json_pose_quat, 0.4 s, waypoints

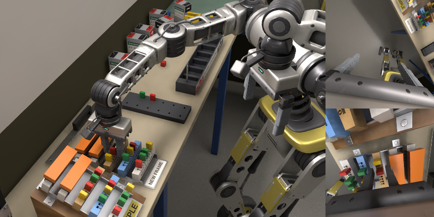R 578 -5 929, 0 -1 -100, 77 -64 1, 32. L 298 272 1222, 0 0 -100, 0 -100 0, 110. Base. Camera 688 782 1735, -24 -73 -64, -95 32 0
{"right": {"position": [0.578, -0.005, 0.929], "rotation": [0.005, 0.905, 0.425, -0.004], "gripper": 0.032}, "left": {"position": [0.298, 0.272, 1.222], "rotation": [0.000, -1.000, 0.000, 0.000], "gripper": 0.110}, "base": [0.000, 0.000, 0.000]}

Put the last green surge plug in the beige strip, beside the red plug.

{"right": {"position": [0.561, -0.033, 0.962], "rotation": [0.000, 0.905, 0.425, 0.001]}, "left": {"position": [0.297, 0.272, 1.222]}}
